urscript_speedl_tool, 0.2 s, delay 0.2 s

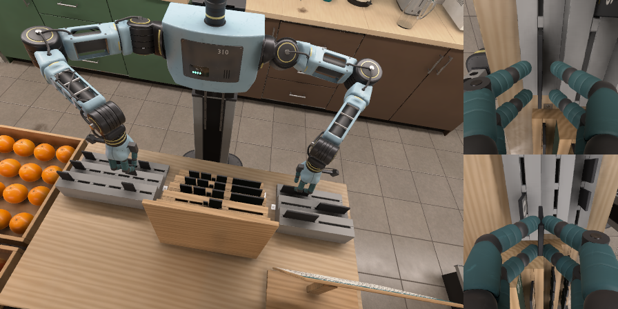R -273 734 452, 0 100 0, 14 0 99, 1, tips 19 -8 130, 19 9 130, -19 8 131, -19 -9 130. L 340 838 464, 0 100 0, -14 0 -99, 19, tips 19 18 131, 19 -18 131, -19 -17 131, -19 18 131. Base. Camera 1754, 7 82 57, 100 -9 0

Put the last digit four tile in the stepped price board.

speedl(in_tool([-0.220, -0.059, -0.063, 0.00, 0.00, 0.00]), a=5) # right
rq_move(255) # right
set_thumb([0.000, 0.000, 0.000]) # right
set_index([0.000, 0.000, 0.000]) # right
set_middle([0.000, 0.000, 0.000]) # right
set_ring([0.000, 0.000, 0.000]) # right
speedl(in_tool([0.002, 0.000, 0.001, 0.00, 0.00, 0.00]), a=5) # left
rq_move(211) # left
set_thumb([0.000, 0.000, 0.000]) # left
set_index([0.000, 0.000, 0.000]) # left
set_middle([0.000, 0.000, 0.000]) # left
set_ring([0.000, 0.000, 0.000]) # left
set_base([0.000, 0.000, 0.00])
